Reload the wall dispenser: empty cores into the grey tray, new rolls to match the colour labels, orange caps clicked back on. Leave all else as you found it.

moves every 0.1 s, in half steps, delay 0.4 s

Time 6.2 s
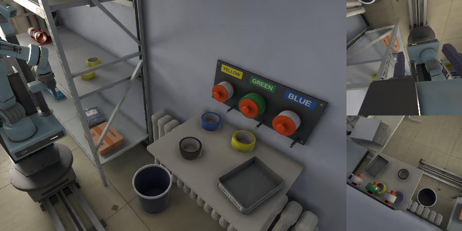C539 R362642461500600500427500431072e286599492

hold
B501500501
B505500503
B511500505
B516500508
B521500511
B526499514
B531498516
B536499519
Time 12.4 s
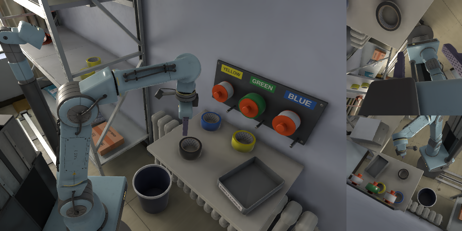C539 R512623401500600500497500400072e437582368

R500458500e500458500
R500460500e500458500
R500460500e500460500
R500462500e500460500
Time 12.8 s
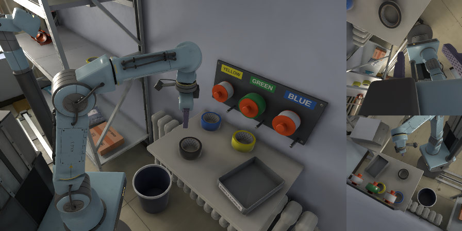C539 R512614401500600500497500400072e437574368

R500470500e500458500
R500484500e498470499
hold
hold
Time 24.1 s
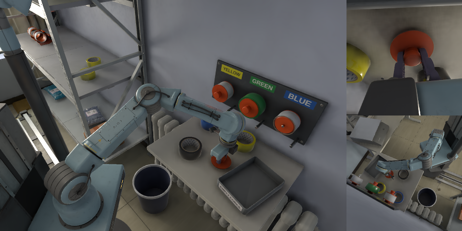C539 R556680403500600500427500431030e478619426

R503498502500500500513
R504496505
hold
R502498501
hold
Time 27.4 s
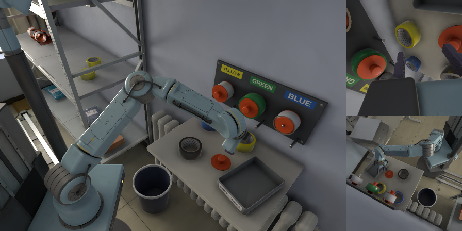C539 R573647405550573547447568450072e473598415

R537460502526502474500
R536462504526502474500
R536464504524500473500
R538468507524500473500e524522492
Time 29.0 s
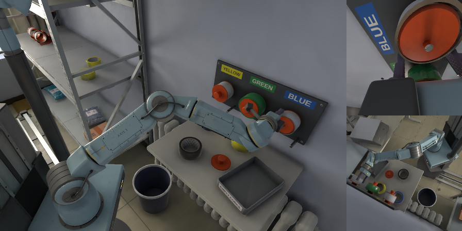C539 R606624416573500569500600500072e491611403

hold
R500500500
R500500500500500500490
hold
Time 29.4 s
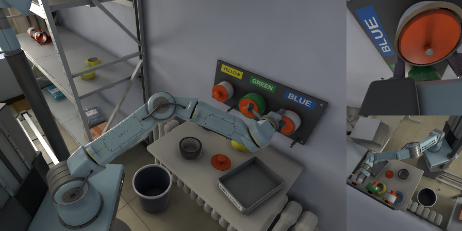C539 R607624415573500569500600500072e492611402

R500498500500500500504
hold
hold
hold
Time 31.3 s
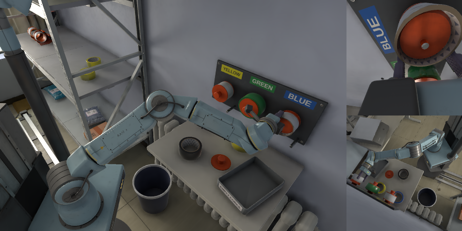C539 R605625413572500569500600500070e491610403

hold
hold
hold
hold
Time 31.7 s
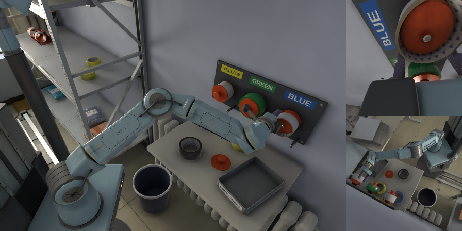C539 R602624414572500569500600500072e489608405

hold
hold
hold
R500502500
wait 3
R485500486
R470500472
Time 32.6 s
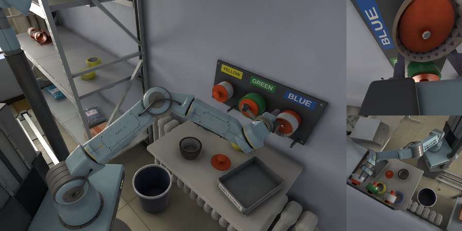C539 R602624414572500569500600500072e489608405

R466498464
R470504465
R489522469
R509540475500500500460e522528495
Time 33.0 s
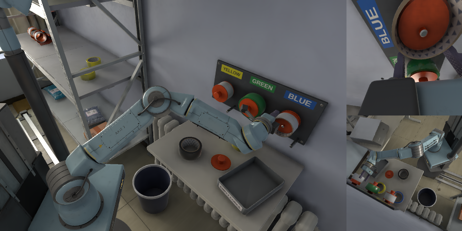C539 R600625412573500569500600500072e488607405

R523554479500500500460
R526552486500500500460
R524550484500500500460
R522548483500500500469
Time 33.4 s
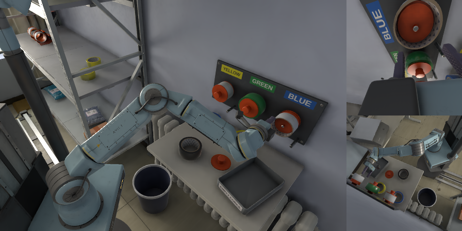C539 R595627405573500569500600500072e486604404

R515530488
hold
hold
hold
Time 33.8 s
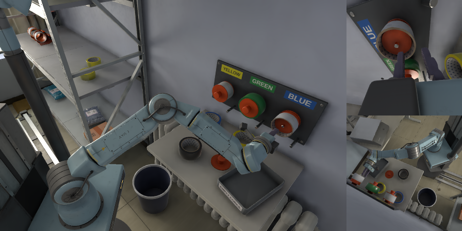C539 R601639401573500569500600500027e493613402

R511500512
R524500522
R524502522
R516504515500500500483
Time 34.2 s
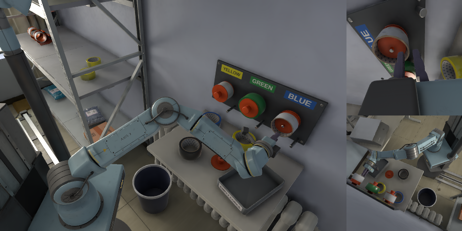C539 R602641400573500569500600500017e495616401

R507506507
R503508502
hold
hold
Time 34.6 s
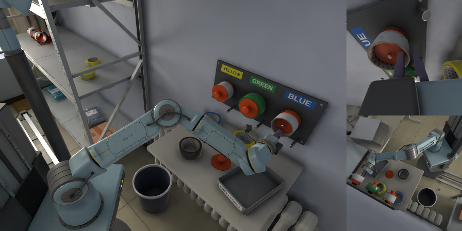C539 R606642404572500569500600500017e496617400

hold
R491500492e496500507
R480500483
R473500476
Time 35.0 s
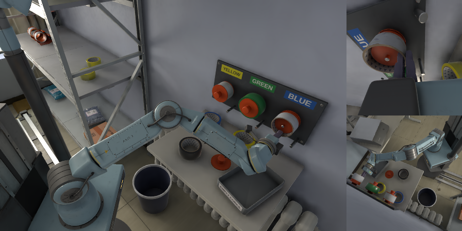C539 R607643405572500569500600500004e497619400

R468500468
R463500465498500503500
R465504466493500507500
R471506475486500515500
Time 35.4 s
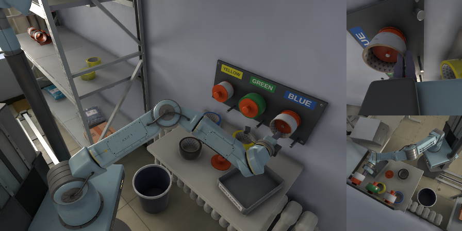C539 R604643402573500569500600500003e496618401

R480510480479500522500e487480506
R482510484476500527500e487482506
R483512482476500527500e489484502
R482510479474498526500e490486501
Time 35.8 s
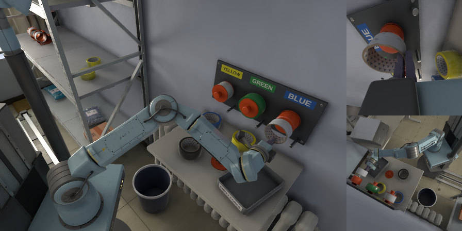C539 R596643395573505568496600496003e494613401

R483510482474498526500
R483514482475500529500
R483514482476500527500
R483514482474500526500
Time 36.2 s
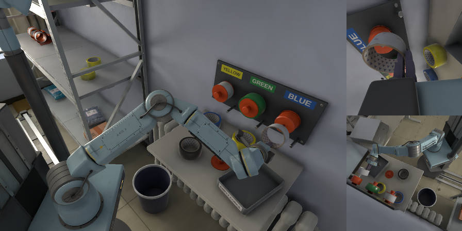C539 R592646391569531565477595479003e491609402

R483516482474500526500
R483516482476500527500
R483518482476500527500
R483518482476500527500e509516501
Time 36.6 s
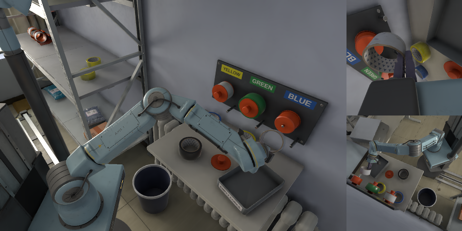C539 R588649387560557557459582461003e490607402

R483520482476500527500e511520502
R485520483477498526500
R486520484474498526500
R487522487474500526500
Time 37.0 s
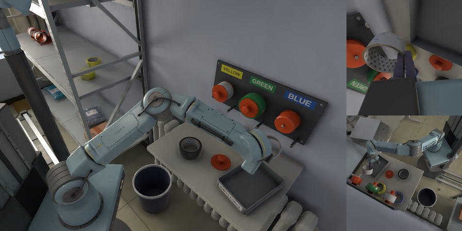C539 R584652383546577543444563447003e490607402

R487524487476500527500
R490522486477500526500
R490522486476500527500
R489526491476500527500
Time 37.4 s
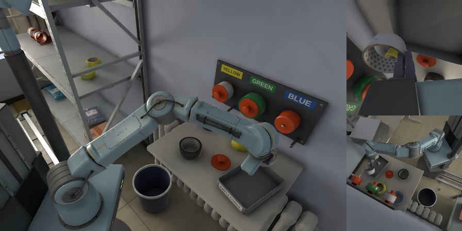C539 R581657379529592527433539437003e492611401

R491528492478500524500
R496542495486498515500
R498550499494498506500e510534511
R500546500499500502500
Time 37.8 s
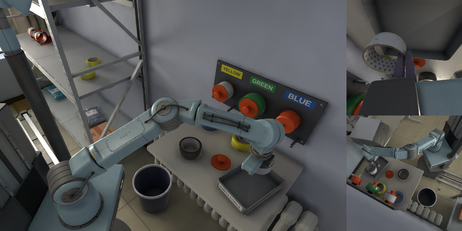C539 R578662376509599509428513432003e496616400

R500532500
R500518500
R499512502
hold
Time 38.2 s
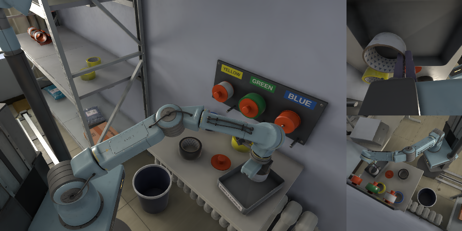C539 R578671375500600500427500431003e499623399

R500502500
hold
hold
R500502500
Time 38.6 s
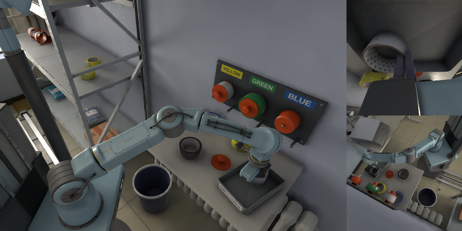C539 R577675375500600500427500431003e500626401

R500506500
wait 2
R503502502502500501510
R506500506502500501508
hold
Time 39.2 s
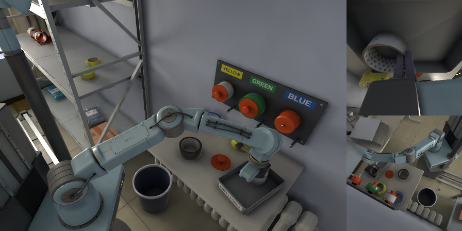C539 R577675375500600500427500431003e500626401

hold
hold
hold
hold
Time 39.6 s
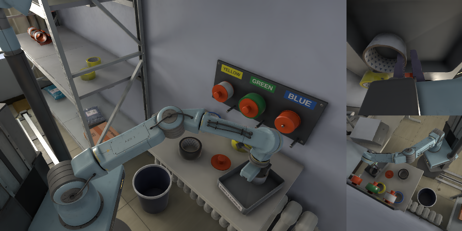C539 R578675376500600500427500431014e500627400

R502486501
R504470505
R504448512503500495500
R501432522508500491500
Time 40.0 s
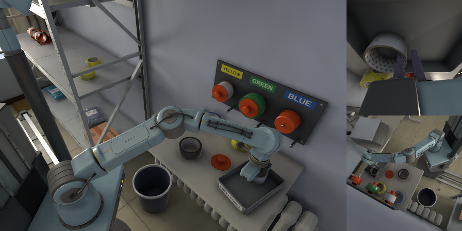C539 R578675376500600500427500431014e500627400

R490430534515500484500e468454525
R480444542522500476530
R473456549524500473500
R466460550526500474500
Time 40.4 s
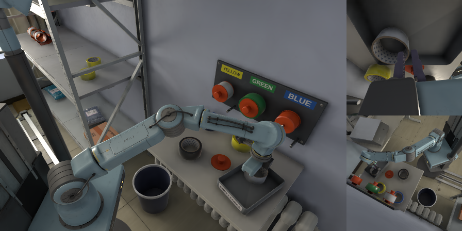C539 R579667378502600502427503431014e500623399

R463464555526500474500
R464468553524502473500e434462548
R462468556524502473500e434468548
R462470556526500474500
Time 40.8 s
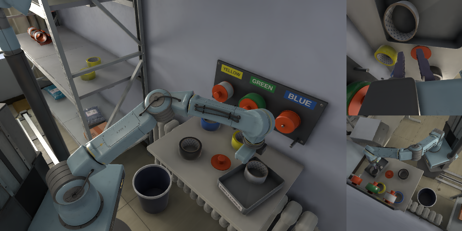C539 R574655387520596518430527434030e490612407

R461472554526500474500
R460474555523500474500
R462474556523500474500
R462472556526500474500e437484531
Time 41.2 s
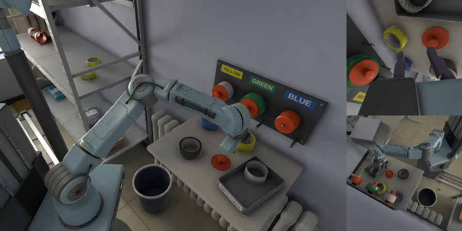C539 R566648400538585536438552442044e476603417

R464474557526500474500
R464476560524500473500
R464476560524500473500
R467476560524500473500
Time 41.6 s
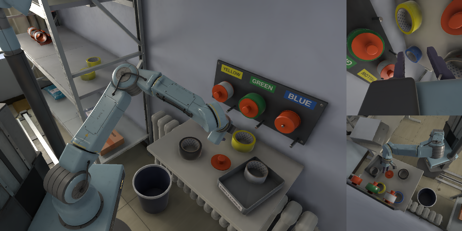C539 R558642412554567551451574454044e461597424

R470476562526500474500e450516534
R472476563526500474500e454526539
R478478564524500473500
R484478566524502473500
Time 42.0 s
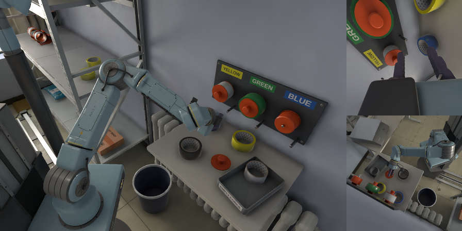C539 R550636425565544562468590469044e448595431

R498482570523502474500
R512486567520500480500
R520492551513500487500
R518496531506500494500
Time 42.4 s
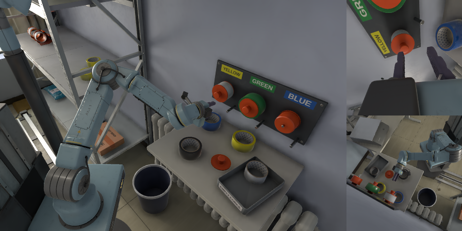C539 R545631439572518568487598487044e438600438

R511500512
hold
hold
hold
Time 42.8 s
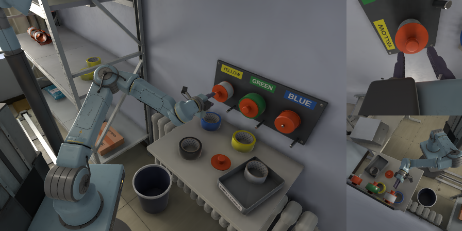C539 R547628452573500568500600500044e435608445

R510496511
R518494523
R525498528
R526500526
R520504520
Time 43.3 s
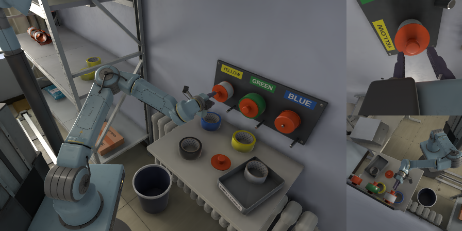C539 R548628453573500569500600500044e436609445

R511506512500500500460
R507506504500500500460
R502506501500500500460
R500502500500500500466
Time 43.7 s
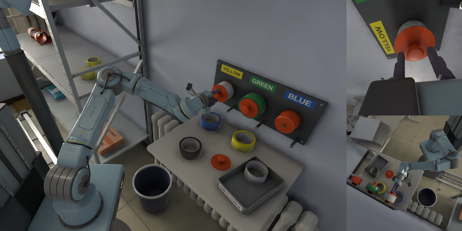C539 R553628458573500569500600500044e439610445

hold
hold
R493498496
R486498489
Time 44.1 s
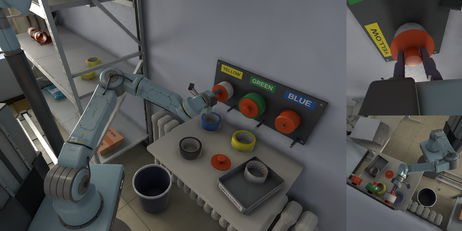C539 R554629459573500569500600500031e440612445

R476498478e483498504
R469500471499500502500
R463510469492500509500
R463518472485500516500
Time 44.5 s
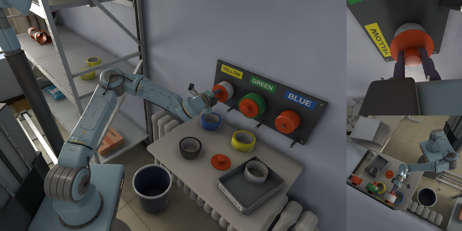C539 R554629459573500569500600500030e440612445

R467524477479498522500
R470530483476498527500
R474532488475500529500
R475534491474500526500
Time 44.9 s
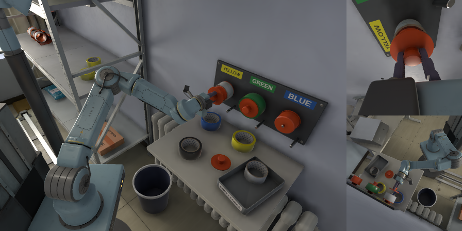C539 R548630454573504568497600498030e435609445

R475536494474500526500e486480489
R477540495476500527500e491486492
R479540499476500527500e495488492
R482540498476498527500e499492494
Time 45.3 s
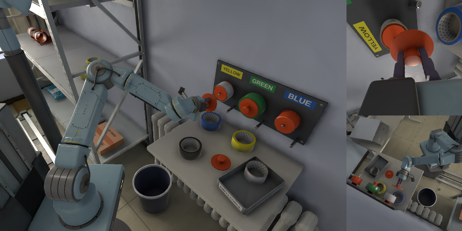C539 R541636449570528566479596481030e431600441

R483538501474498526500
R483540501474500526500
R485540502476500527500
R486540503476500527500
